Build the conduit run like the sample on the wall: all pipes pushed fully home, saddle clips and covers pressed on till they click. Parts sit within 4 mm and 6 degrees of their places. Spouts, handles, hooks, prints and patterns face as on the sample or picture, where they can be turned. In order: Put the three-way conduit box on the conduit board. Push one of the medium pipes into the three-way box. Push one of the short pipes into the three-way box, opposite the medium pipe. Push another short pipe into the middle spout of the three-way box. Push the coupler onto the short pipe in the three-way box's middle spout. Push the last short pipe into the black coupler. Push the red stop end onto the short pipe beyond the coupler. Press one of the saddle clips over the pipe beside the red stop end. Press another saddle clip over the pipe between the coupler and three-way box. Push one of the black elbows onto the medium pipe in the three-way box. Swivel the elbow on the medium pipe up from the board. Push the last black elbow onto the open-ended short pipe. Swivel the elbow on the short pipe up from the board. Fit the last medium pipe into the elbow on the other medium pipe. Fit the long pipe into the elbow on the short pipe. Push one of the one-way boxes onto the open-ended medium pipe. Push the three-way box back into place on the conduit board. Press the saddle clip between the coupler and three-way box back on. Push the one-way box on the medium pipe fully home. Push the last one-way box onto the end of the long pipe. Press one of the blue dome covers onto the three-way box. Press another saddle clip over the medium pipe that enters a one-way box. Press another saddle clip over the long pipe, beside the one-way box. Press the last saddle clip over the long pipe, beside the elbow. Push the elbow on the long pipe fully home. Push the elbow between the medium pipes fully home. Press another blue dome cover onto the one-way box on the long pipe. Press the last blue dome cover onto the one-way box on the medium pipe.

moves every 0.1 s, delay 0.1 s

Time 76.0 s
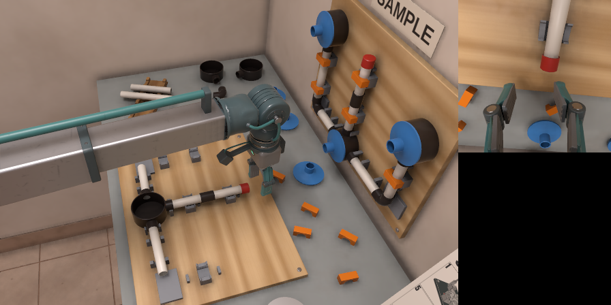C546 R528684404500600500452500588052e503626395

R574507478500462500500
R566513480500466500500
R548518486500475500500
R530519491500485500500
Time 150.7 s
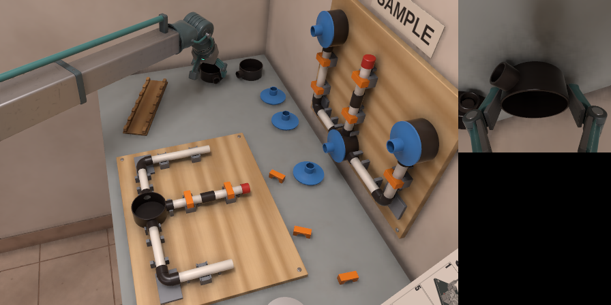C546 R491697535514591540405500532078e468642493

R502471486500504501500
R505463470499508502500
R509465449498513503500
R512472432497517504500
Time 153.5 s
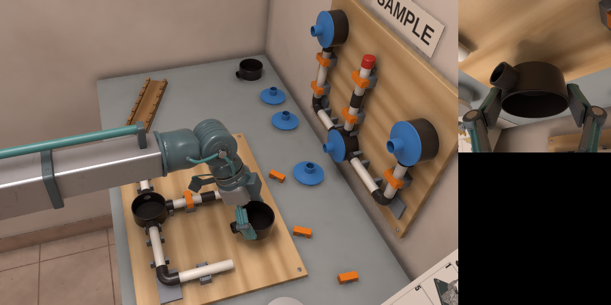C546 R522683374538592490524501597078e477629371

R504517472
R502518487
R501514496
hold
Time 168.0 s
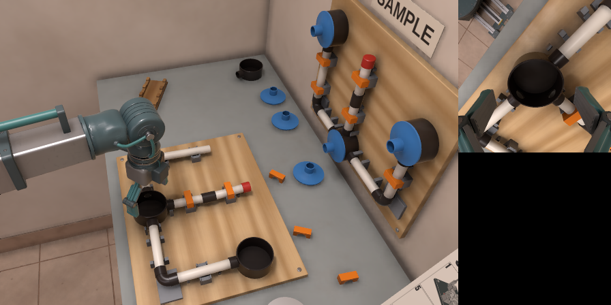C546 R462682390492600499547505588096e444625378

hold
R501504500499501500500
R501509501
R500516501
R500520501499501500500
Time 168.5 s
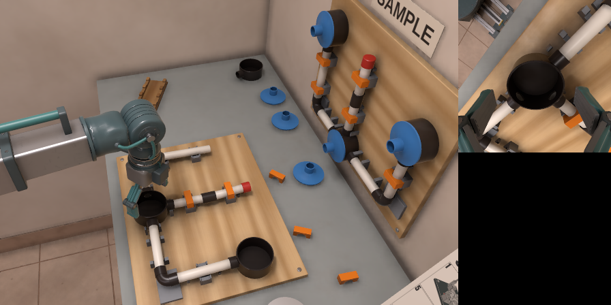C546 R462684390492600499547505588096e444625379

R500519500
R500516500
hold
hold
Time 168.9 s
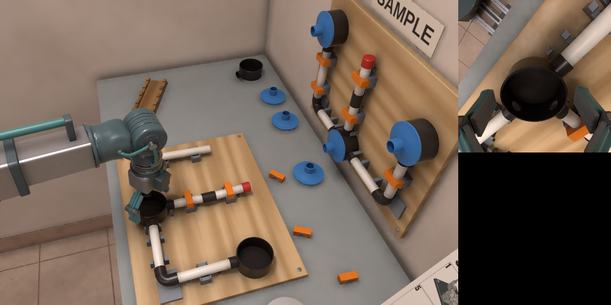C546 R462690390492600498548506587096e445631379

hold
R500501500500500500472
hold
hold
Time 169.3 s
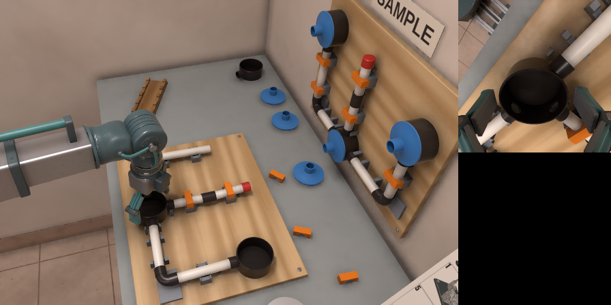C546 R462690390492600498548506587092e445631379

R500500500
hold
hold
hold
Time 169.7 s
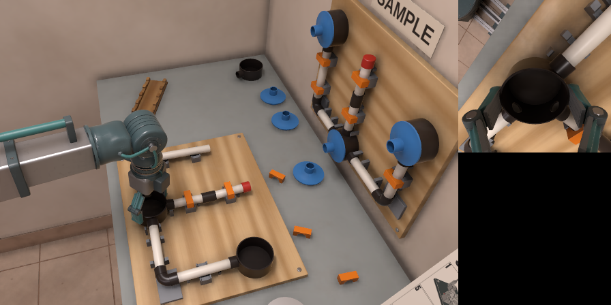C546 R462690390492600498548506587079e445632379

R499500500501499497500
R498501499501499494500
R498502499502498493500
R498504499502499493500
R498505500
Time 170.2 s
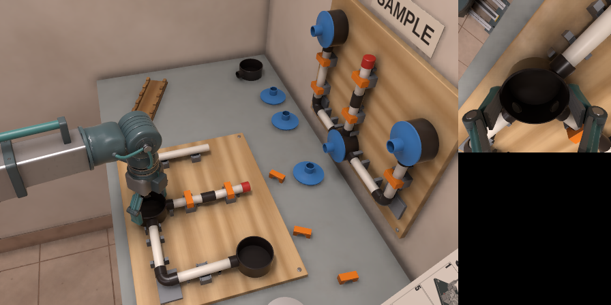C546 R461691390497600498547503588079e442632379

R499506500
R499505500
hold
hold
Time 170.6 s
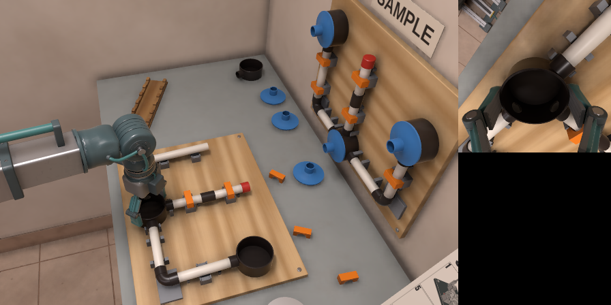C546 R461692390500600500547500588079e439633378

R500502500
R500501500500499500517
R500500500
hold
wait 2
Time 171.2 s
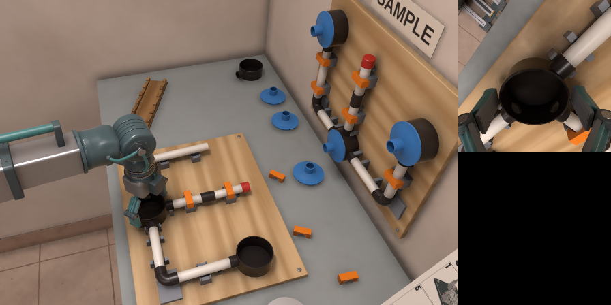C546 R461692390500600500547500588095e439633378

hold
R500499500
R500494500
R500486500
R500475500
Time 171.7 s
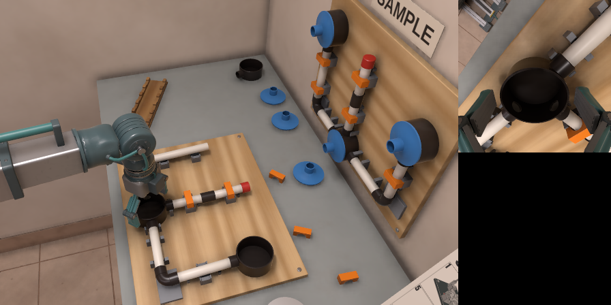C546 R461691390500600500547500588096e439632378

R503467501500497500500
R512468504500488500500
R524474507500477500460
R538485511500463500460
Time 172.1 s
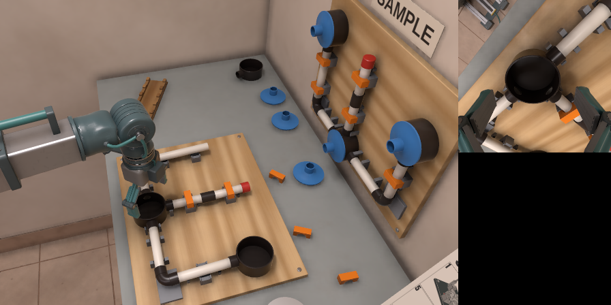C546 R463682390500600500541500591096e440625378

R547493513500454499460
R549500513500453499500
R544504512501457499464
R532508509500468499500
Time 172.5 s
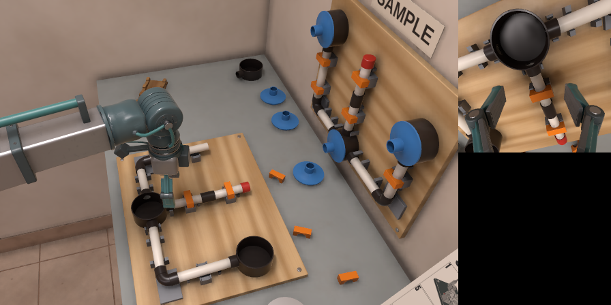C546 R477679394501600500495500600069e452622382

R521510506500479499500
R510508503500489499500
R504505501
hold
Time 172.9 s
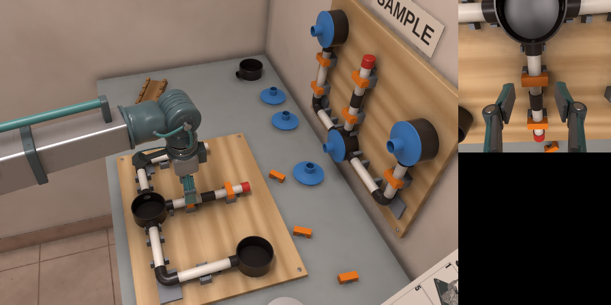C546 R484682396501600500471500596052e461624385

hold
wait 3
R500508500500500501500
R499515500
R499521500
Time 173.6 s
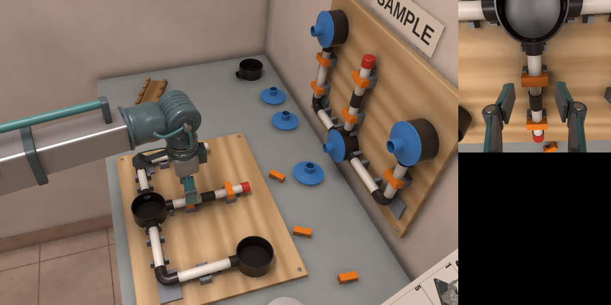C546 R484682396502600501471500596052e461625385

R500520500
R500514500
hold
hold
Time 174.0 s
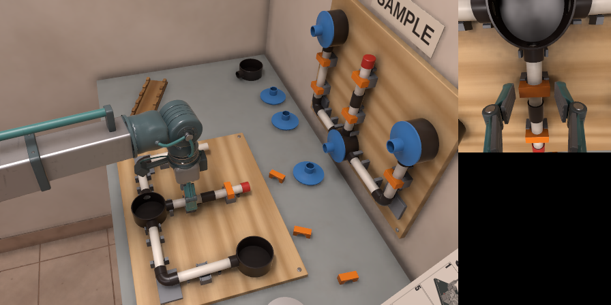C546 R484689396501600501471500596052e461630385

R500500500500499500476
hold
hold
R500500500500500500500
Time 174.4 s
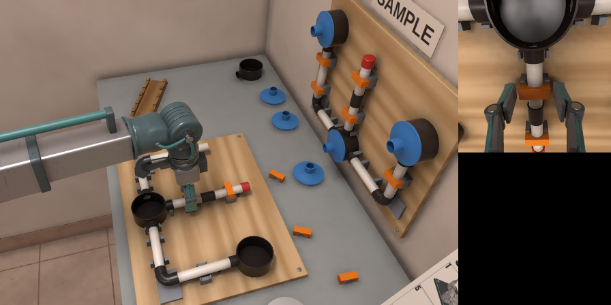C546 R484689396501600501470500595044e461631385

hold
hold
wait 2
R500496500
R500491500
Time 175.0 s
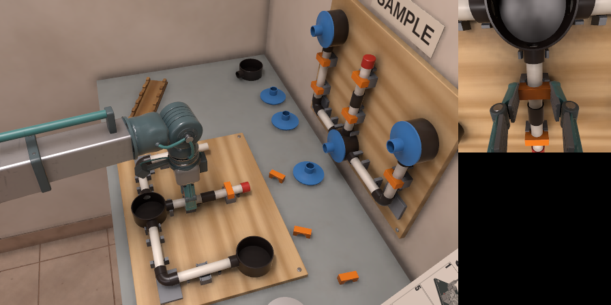C546 R484689396501600501470500595039e461631385

R500487500
R500487500
R500491500
R500495500
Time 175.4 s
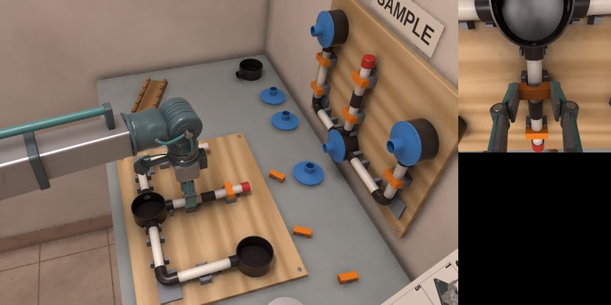C546 R484686396501600501470500595039e461628385

hold
hold
hold
R500501500
R500503500499501501500
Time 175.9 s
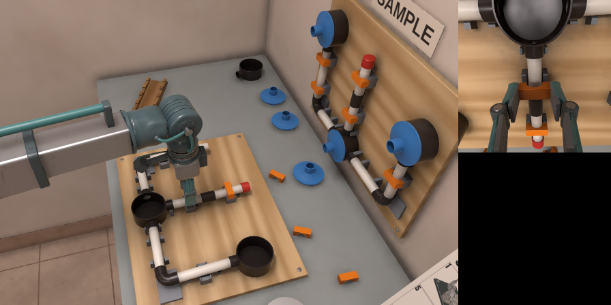C546 R484685396501600501470500595039e461627385

R500507501
R500510501
R500511500
R500510500
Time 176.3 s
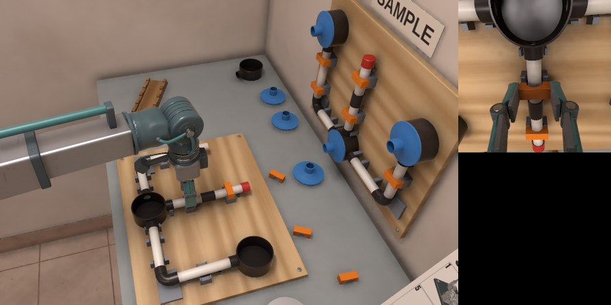C546 R484687397500600500471500596039e462628385

R500510500
R500511500
R500511500
R500512500
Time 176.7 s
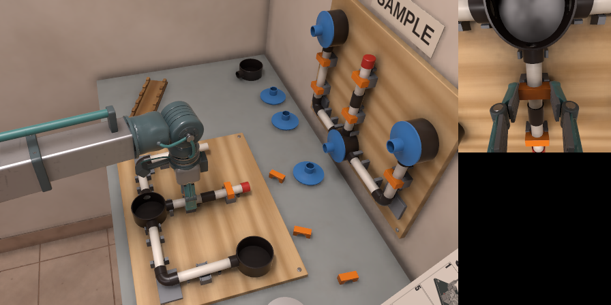C546 R484689397500600500471500596039e462631385

R500513500
R500512500
hold
hold
R500506500
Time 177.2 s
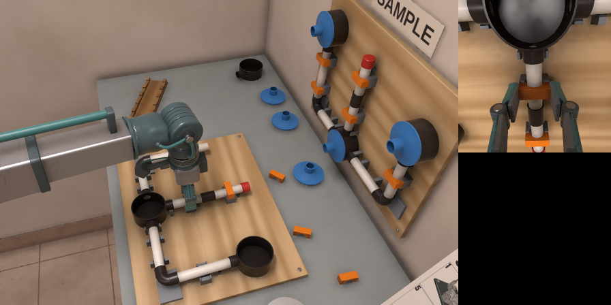C546 R484690397500600500471500596039e462631385

R500502500500500501513
R500501500
hold
hold
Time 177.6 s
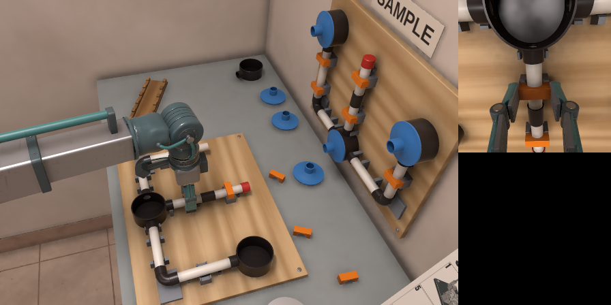C546 R483690397500600501471499596042e461631385

hold
hold
R500498500
R500493500
R501486500
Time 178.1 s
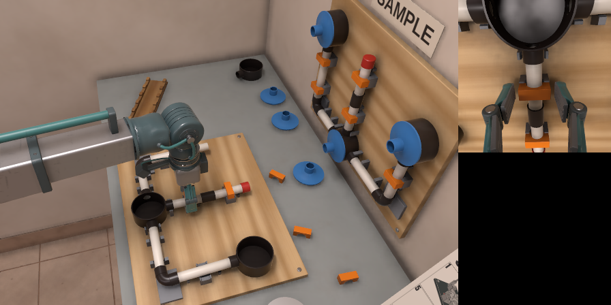C546 R484690397500600500471499596052e462631385

R505477497499500501500
R512470493498500502500
R528471483497500506500
R543475475496500510540
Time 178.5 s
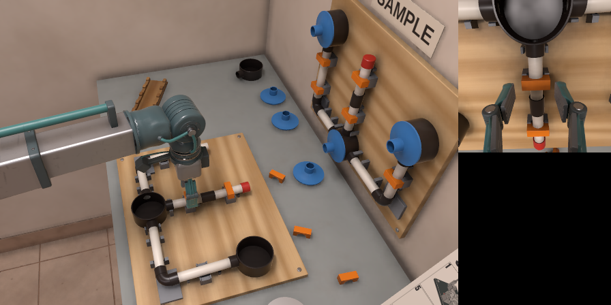C546 R485684396499600500471500596052e463626385

R557485467496500513540
R564491464495500514540
R566496461494500515540
R566499461494500515540
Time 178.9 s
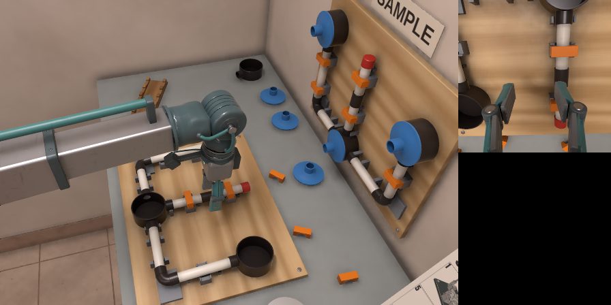C546 R500677387487599495471501596052e485621380

R562503464495500514540
R555506468495500512537
R542509475496500509500
R527510483497500506500
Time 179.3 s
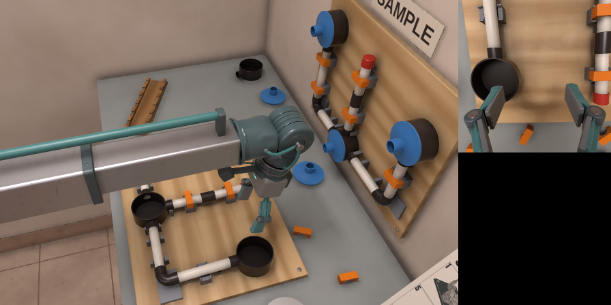C546 R521678376472595489471502596084e513623374

R514508491
hold
hold
hold
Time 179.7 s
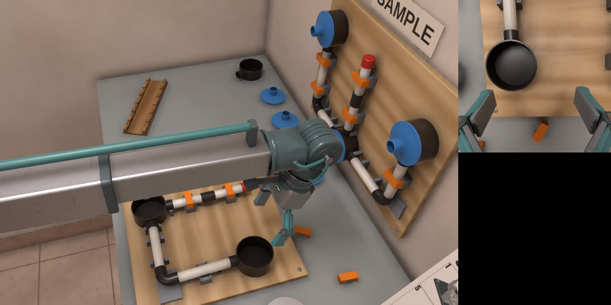C546 R528680372467593487471503596096e523626372

B499500500
B490500500
B476500500
B462500500
B458500500
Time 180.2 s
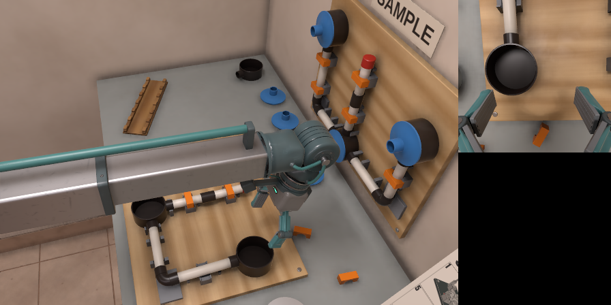C546 R525681371466593487470503595096e519626371

B465500500
B482500500
hold
hold
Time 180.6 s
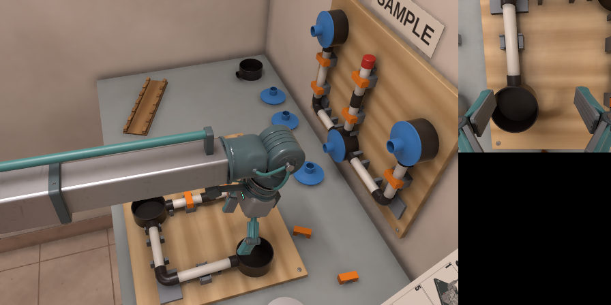C546 R510680366467593487471503596096e506626367

hold
hold
hold
hold
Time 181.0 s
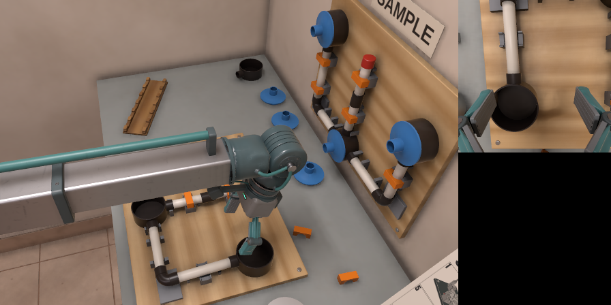C546 R511680367467593487471503596096e507626367

hold
hold
R504495498500500501500
R509491494499500502500
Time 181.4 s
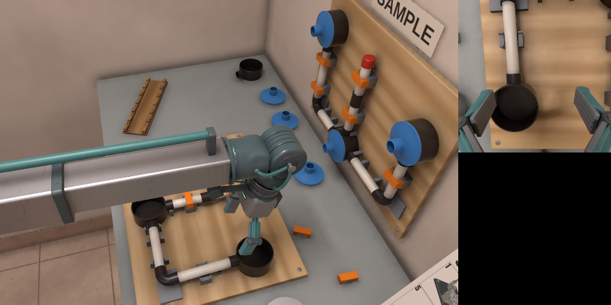C546 R511680367467593487470503596096e507626367

R521491487498500505500
R530497481497500507500
R530507481497500507500
R522513486498500505500
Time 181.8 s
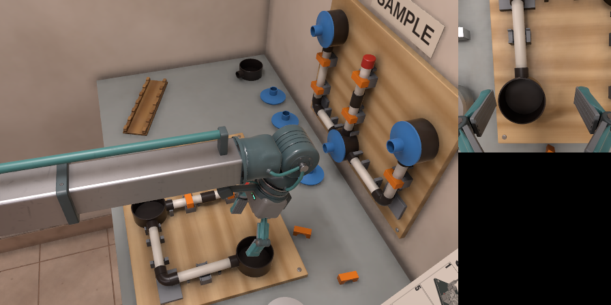C546 R516678364463592485470503595096e513625366

R510512493
hold
hold
hold
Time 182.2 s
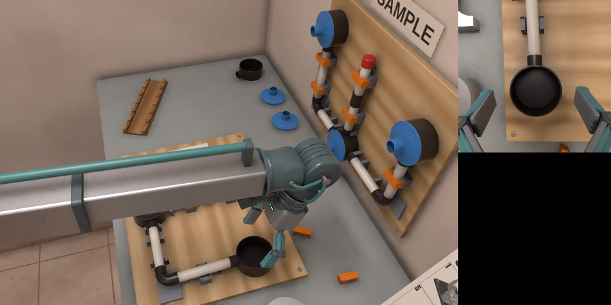C546 R522681360459590484470504595096e521629364

hold
R501506500
R501513500
R501523501500500501500
R500528501
